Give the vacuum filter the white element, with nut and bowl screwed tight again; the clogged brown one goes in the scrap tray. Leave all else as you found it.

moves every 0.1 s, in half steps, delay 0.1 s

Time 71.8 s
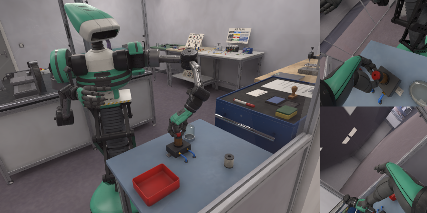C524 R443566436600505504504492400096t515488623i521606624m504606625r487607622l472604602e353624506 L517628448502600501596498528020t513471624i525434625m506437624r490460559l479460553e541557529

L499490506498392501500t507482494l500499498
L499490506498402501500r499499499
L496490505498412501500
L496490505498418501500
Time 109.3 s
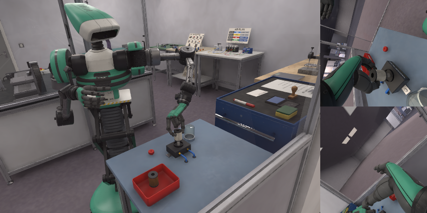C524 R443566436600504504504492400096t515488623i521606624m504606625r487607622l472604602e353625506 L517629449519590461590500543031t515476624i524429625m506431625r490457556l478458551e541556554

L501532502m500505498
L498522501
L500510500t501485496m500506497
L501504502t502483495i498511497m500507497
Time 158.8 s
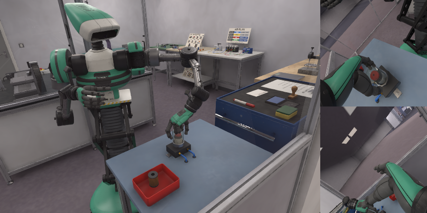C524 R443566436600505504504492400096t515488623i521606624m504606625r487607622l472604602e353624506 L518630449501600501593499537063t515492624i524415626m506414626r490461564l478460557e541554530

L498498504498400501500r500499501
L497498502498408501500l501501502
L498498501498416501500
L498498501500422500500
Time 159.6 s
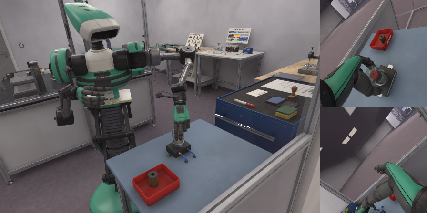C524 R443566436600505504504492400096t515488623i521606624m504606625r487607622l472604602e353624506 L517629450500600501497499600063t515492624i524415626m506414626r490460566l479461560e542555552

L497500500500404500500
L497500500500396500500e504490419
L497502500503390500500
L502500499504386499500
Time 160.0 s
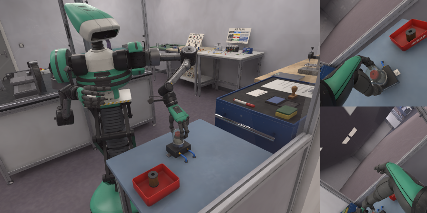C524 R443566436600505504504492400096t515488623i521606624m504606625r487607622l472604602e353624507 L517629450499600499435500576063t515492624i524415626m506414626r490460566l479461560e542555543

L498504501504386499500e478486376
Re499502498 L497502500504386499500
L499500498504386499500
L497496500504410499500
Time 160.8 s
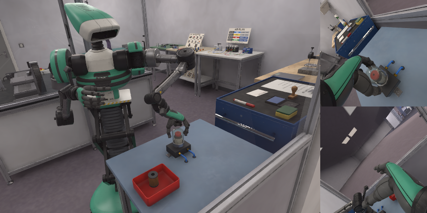C524 R443566436600505504504492400096t515488623i521606624m504606625r487607622l472604602e353624506 L517629449500600499403500476063t515492624i524415626m506414626r490460566l479461560e535553511

hold
hold
L499498498500492500500t500497500i500502500m500503500
L499498498500486500500t500492500i500508500m500509500
L499500498500482500500t500499500i500501500m500501500
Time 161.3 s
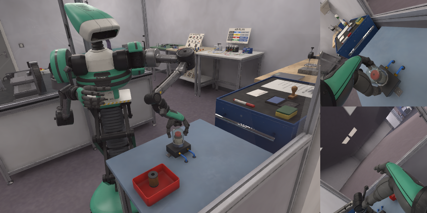C524 R443566436600505504504492400096t515488623i521606624m504606625r487607622l472604602e353624506 L517629450500600500403500474062t515492624i524415626m506415626r490460566l479461560e535553510

L500500500500484500500t500492499i500503499m500503499r500500499l500500499
L498500501500486500500t500484498i499508499m500507498r500500497l500500497
L498500501500498500500t501474495i499513499m500512497l501500497
L501500502500540500500t502475495i498513499m500512497r500500497
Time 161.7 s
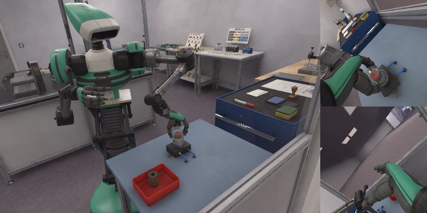C524 R443566436600505504504492400096t515488623i521606624m504606625r487607622l472604602e353624506 L517629449500600500407500463051t515485624i524419625m506420625r490460565l479461559e534553508

L501498502498584501500t503472494i498517498m500515497r500500497l501499497
L501498502498608501500
L501498502497614500500r500500497l500500498
L500498500497616500500t502472493r500500497l500500498
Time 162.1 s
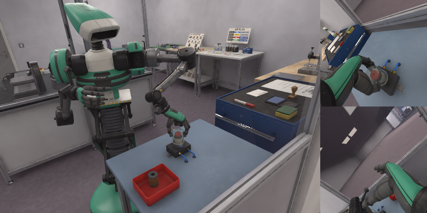C524 R443566436600504504504492400096t515488623i521606624m504606625r487607622l472604602e353624506 L517629450500600500400500509048t516484624i524420625m506421625r491460561l479460555e538553518

L500498500497616500500
L500498500497616500500
L499496498497612500500r499499498l500499498
L497496500498602501500
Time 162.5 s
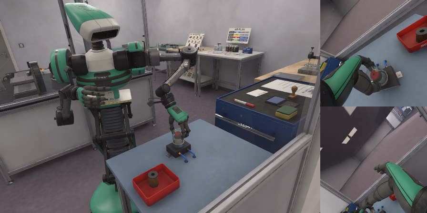C524 R443566436600505504504492400096t515488623i521606624m504606625r487607622l472604602e353624506 L517630450500600501438499578048t516483624i524420626m505421625r491460558l479460553e542555540

L497496500497590502500
L497496500497584502500t502473493i499517497r500498499l500499499
L497496500497580502500
L497496500498578501500
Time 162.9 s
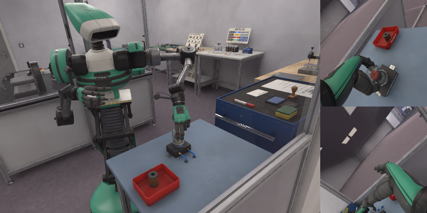C524 R443566436600505504504492400096t515488623i521606624m504606625r487607622l472604602e353624506 L518630450501600501499499600048t515483624i524419626m505421625r490459556l478459551e542555551

L497496500498576501500
L497496500498578501500
L497496500500580503500
L496496498498588501500e503490438
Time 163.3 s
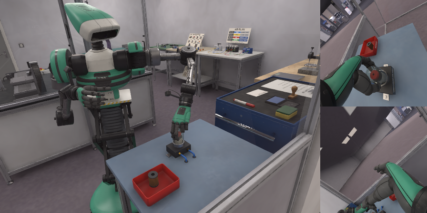C524 R443566436600505504504492400096t515488623i521606624m504606625r487607622l472604602e353624506 L518630449501600501551499586048t514483624i524420625m505421625r490458556l478458551e542555548

L496496498498600501500
L496496498498612501500e491486399
L494496499498616501500
L494496499498616501500t505472493r500499500
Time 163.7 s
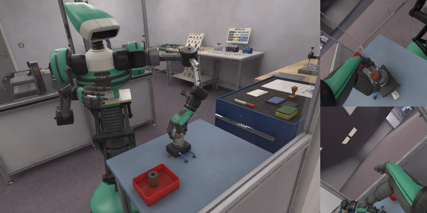C524 R443566436600505504504492400096t515488623i521606624m504606625r487607622l472604602e353624507 L518630449501600500594499535048t514484624i524420625m505421625r490458556l478458551e541553532

L496498501500616500500e467502397
L496498501500616500500
L496498501499616498500e459498413
L497500502499614498500
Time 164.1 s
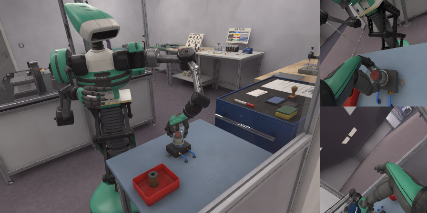C524 R443567436600505504504492400096t515488623i521606624m504606625r487607622l472604602e353625506 L517630448500600500590500456048t516484624i524420625m506422625r490457556l478458551e535554512

L498500504499614498500e464488439
L500500503502596499500
L500500503502554499500t500471493
L501500502
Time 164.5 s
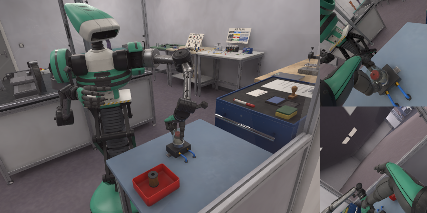C524 R443566436600504504504492400096t515488623i521606624m504606625r487607622l472604602e353624506 L516630448499600500535500406048t517484624i524420625m506422625r490457556l478458551e529552500

hold
hold
hold
L500500500502508499500t501477495i498513498m500510497
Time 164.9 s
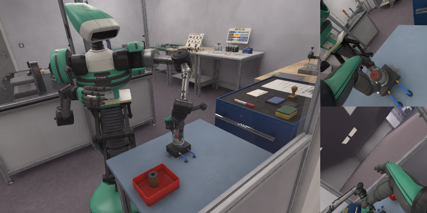C524 R443566436600505504504492400096t515488623i521606624m504606625r487607622l472604602e353624506 L517630449499600500528500404048t516484624i525420625m506422625r490457556l478458551e528552499

L500500500500516500500t500491499i499505500m500504499
L500500500500516500500t500501500i500499500m500499500
L500500500500504500500t500501500
L500500500502462499500t500502500i500499500m500499500
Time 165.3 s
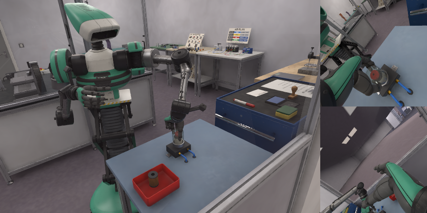C524 R443566436600504504504492400096t515488623i521606624m504606625r487607622l472604602e353624506 L517630449499600500520500402050t516485624i524419626m505421625r490457556l478458551e528552499

L502498499502418499500t500502500i500498500m500498500e517504525
L503498500500392500500t500505500i500495500m500495500r500501501l500500501
L503496500500386500500t499506500i500495500r500503503l500501503
L504498502501386502500t499504500i500498500m501497500r500502506l501503504e540504575
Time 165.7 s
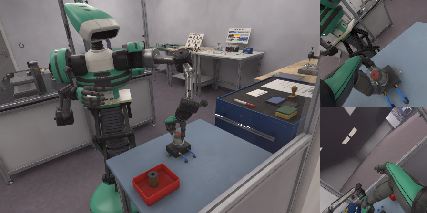C524 R443566436600504504504492400096t515488623i521606624m504606625r487607622l472604602e353624506 L517630448501600500561500421057t516489624i524416625m505418625r490457556l478458551e531553503

L502496503500386503500t499501500i499501500r500501506l501502505
L501496502500386503500r500500503l500501503
L501496502501384502500r500500502l500500502e533496606
L501498502501384502500r500500502l500500502
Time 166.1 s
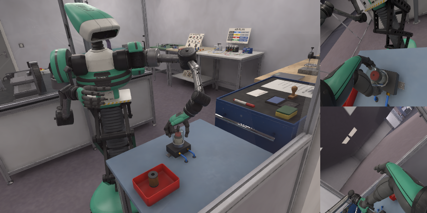C524 R443566436600505504504492400096t515488623i521606624m504606625r487607622l472604602e353624506 L517630449501600500599499488062t515492624i524415625m506415625r490459563l479461556e539554520

L500498503498386501500
L500498503498394501500r500500502l501500502
L500496503498400501500
L500496503500408500500l500500501
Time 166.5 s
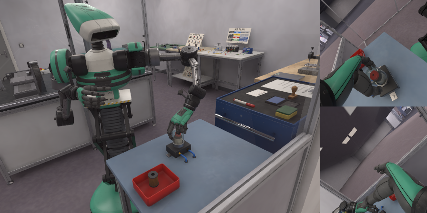C524 R443566436600504504504492400096t515488623i521606624m504606625r487607622l472604602e353625506 L518630449501600501579499562062t515492624i523415626m506415625r490459565l479461558e542554540

L498498501498416501500
L497498500498422501500
L497500502500426500500
L497498500500426500500
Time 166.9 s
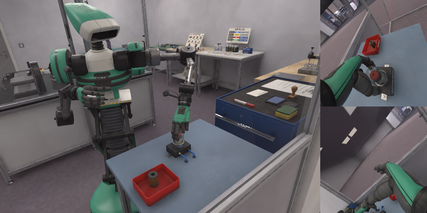C524 R443566436600504504504492400096t515488623i521606624m504606625r487607622l472604602e353625506 L517630450500600501530499596062t515492624i523415626m506415625r490460566l479461559e542556550

L497500500500424500500
L497500500500416500500
L500500500502406499500
L499500498502398499500e504486419
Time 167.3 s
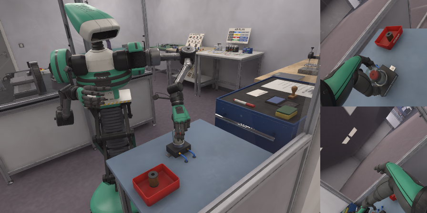C524 R443566436600505504504492400096t515488623i521606624m504606625r487607622l472604602e353625506 L517630450499600501476499597062t515492624i523415626m506415625r490460566l479461559e542556550

L497500500502390499500
L499500498502386499500
L498504501504386499500e479490380
L497502500504386499500
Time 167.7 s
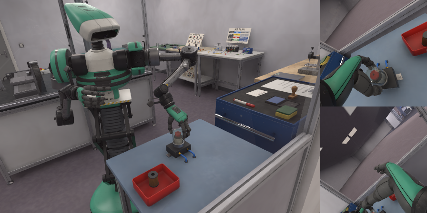C524 R443566436600505504504492400096t515488623i521606624m504606625r487607622l472604602e353624506 L517630450499600499417500555062t515492624i523415626m506415625r490460566l479461559e541553532

L497498500504386499500e465498394
L496500501506406501500
L497498500504448499500
L498500501503482500500
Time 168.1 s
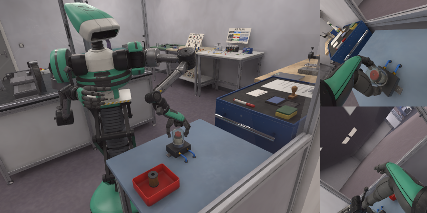C524 R443567436600505504504492400096t515488623i521606624m504606625r487607622l472604602e353624507 L517630449500600499401500483062t515492624i523415626m506415625r490460566l479461559e536553512

L500500503
hold
hold
L500500500502492499500t500497500i500502500m500502500
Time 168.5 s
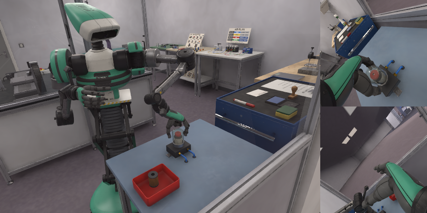C524 R443566436600505504504492400096t515488623i521606624m504606625r487607622l472604602e353624506 L516630449500600500403500476062t515492624i523415626m506415625r490460566l479461559e535553511

L500500500502486499500t500492500i500507500m500508500
L500500500501482502500t500498500i500501500m500501500
L500500500501484502500t500492500i500503500m500503499r500500499l500500499
L500500500500486500500t501483498i499508499m500507498r500500497l501499498
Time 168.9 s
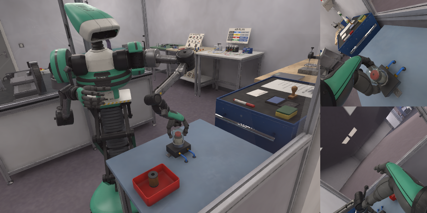C524 R443566436600505504504492400096t515488623i521606624m504606625r487607622l472604602e353624506 L517630449500600500405500468054t515487624i524418626m506419626r490460566l479461559e534554509

L498500501500498500500t502473495i499514498m499513497l501499497
L501500502500538500500t502474494r500500497
L501498502500584500500t503472493i499517498m500515497r500500497l500500498e524486552
L501498502497610500500t502472493l500500498
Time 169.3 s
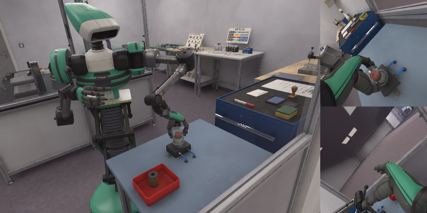C524 R443566436600504504504492400096t515488623i521606624m504606625r487607622l472604602e353624506 L517630449500600501404500472048t515483624i524419625m506421625r490459562l479460557e535554510

L501498502497614500500r500500497l500500498
L501498502497614500500l500499498
L500498500497616500500r499499497l500499498
L500496500498616501500
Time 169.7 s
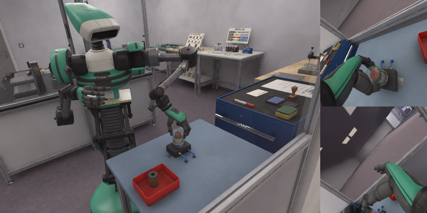C524 R443566436600505504504492400096t515488623i521606624m504606625r487607622l472604602e353624506 L517630450500600501412500547048t515483624i525420626m506421625r491460559l479460554e541553528

L500496500498614501500l500499498
L500496500497602502500i498517497r500499499
L497496500497590502500
L497496500497582502500
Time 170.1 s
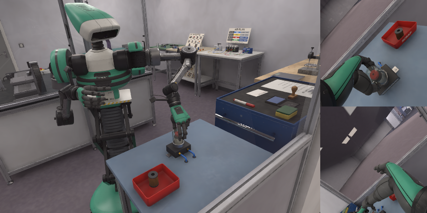C524 R443566436600505504504492400096t515488623i521606624m504606625r487607622l472604602e353624506 L518630450501600502470499596048t515483624i524419626m506421625r490458557l478459552e542555548

L497496500497580502500r500499499
L497496500498576501500
L497496500498576501500
L497496500498578501500
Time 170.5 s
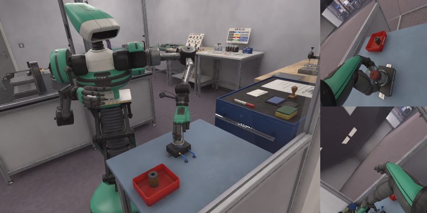C524 R443566436600505504504492400096t515488623i521606624m504606625r487607622l472604602e353624506 L518631450501600501526499597048t514483624i524419625m506421625r490457556l478458551e542555550

L497494500500582503500
L497496500500588503500e503488435
L496496498498600501500
L496496498497612500500t505472493m500515496
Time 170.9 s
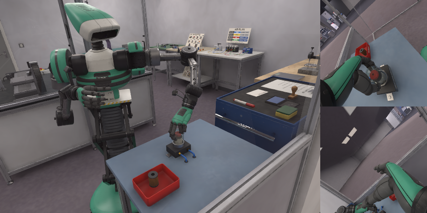C524 R443566436600505504504492400096t515488623i521606624m504606625r487607622l472604602e353624506 L518631449500600501574499567048t514483624i524420625m506421625r490457556l478458551e542554542

L494496499498616501500e482492391
L494496499498616501500
L496498501500616500500
L496498501500616500500
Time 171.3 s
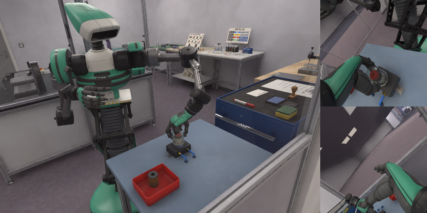C524 R443567436600505504504492400096t515488623i521606624m504606625r487607622l472604602e353625506 L517630449500600500600500495048t515484624i524420625m506422625r490457556l478458551e539553521

L497498502500614500500e458496411
L497500502500614500500
L497500502499616498500
L498500501500596497500
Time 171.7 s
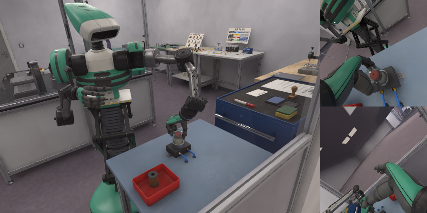C524 R443566436600505504504492400096t515488623i521606624m504606625r487607622l472604602e353624506 L517630448499600500566500425048t517484624i524420625m506422625r490457556l478458551e531553504

L498500501502554499500e483490478
hold
Lt500471493i497516498m500512497
hold
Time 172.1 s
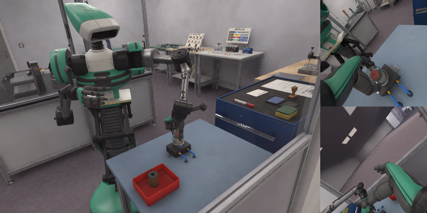C524 R443566436600504504504492400096t515488623i521606624m504606625r487607622l472604602e353624506 L516630448499600500527500404048t518484624i524420625m506423625r490457556l478458551e528551499

L501498502502504499500t499483497i499509499m500507498
L500500500500510500500t500499500i501501500m500501500
L500500500500514500500t501501500i501499500m500499500
L500500500500514500500t501501500i500499500m500499500
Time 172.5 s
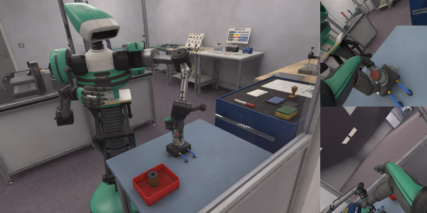C524 R443566436600505504504492400096t515488623i521606624m504606625r487607622l472604602e353624507 L517630449500600500523500403050t517485624i524419626m506421625r490457556l478458551e528551499

L501500502500490500500t500502500i500498500m500498500
L503500500502444499500t499502500i500498500m500498500
L503498500502404499500t498507500i500494500m500494500r500502502l500501502
L503498500500388500500t498505500i500497500r500502506l500501503e533504550
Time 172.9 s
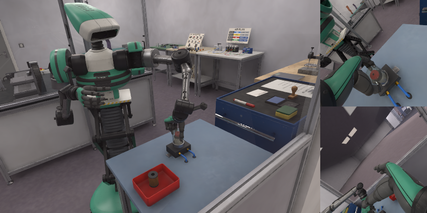C524 R443566436600504504504492400096t515488623i521606624m504606625r487607622l472604602e353624507 L517630448500600501543500410056t518488624i524416626m506419625r490457556l478458551e528552500

L503498500500386500500t498503500i499500500r500500505l501503504
L503496500501386502500r500500503l501501505
L501496502501386502500r500500502e540502593
L502496503501384502500r500500502l500500503
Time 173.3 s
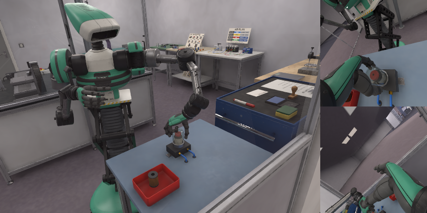C524 R443566436600505504504492400096t515488623i521606624m504606625r487607622l472604602e353624506 L517630449501600501594500467063t516492624i524415626m506414625r490459562l479461557e535553511

L502496503498384501500r500500502
L502496503498386501500r500500502l500500502e523496610
L501496502498390501500r500500502
L500498503500396500500
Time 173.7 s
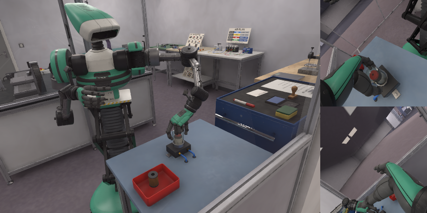C524 R443566436600504504504492400096t515488623i521606624m504606625r487607622l472604602e353624506 L518630449501600501590499544063t516492624i523415626m506414625r490459564l478461559e541553532

L500500503500402500500r500501501
L498498501498412501500
L498496501498420501500
L497498502500424500500
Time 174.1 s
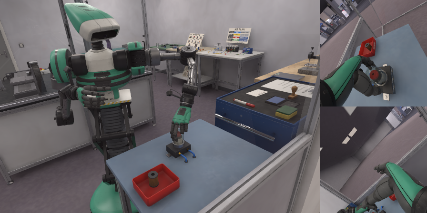C524 R443566436600505504504492400096t515488623i521606624m504606625r487607622l472604602e353624506 L518630450500600501544499590063t516492624i523415626m506414625r490460566l478461560e542555547

L496500501500424500500
L496500501500424500500
L498500501500422500500
L500500500500412500500
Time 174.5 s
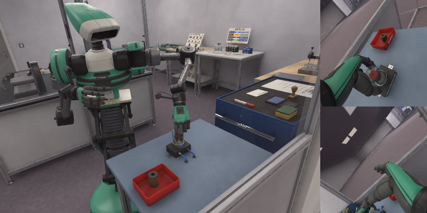C524 R443566436600505504504492400096t515488623i521606624m504606625r487607622l472604602e353624506 L517630450499600501492499600063t516492624i523415626m506414625r490460566l478461560e542556551

L499500498502402499500
L496500498502394499500
L497502500503390498500
L497502500503386498500e486492382
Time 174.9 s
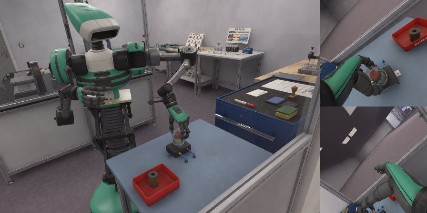C524 R443566436600505504504492400096t515488623i521606624m504606625r487607622l472604602e353624506 L517630450499600500431499572063t516492624i523415626m506414625r490460566l478461560e542555541

L497500500504386499500
L497500500504386499500e467488384
L497502502504388499500
L497498500504420499500
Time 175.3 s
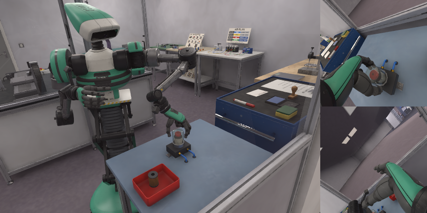C524 R443567436600505504504492400096t515488623i521606624m504606625r487607622l472604602e353624507 L517630449500600499400500501063t516492624i523415626m506414625r490460566l478461560e538553519

hold
L500500503503492500500
L501500504
hold
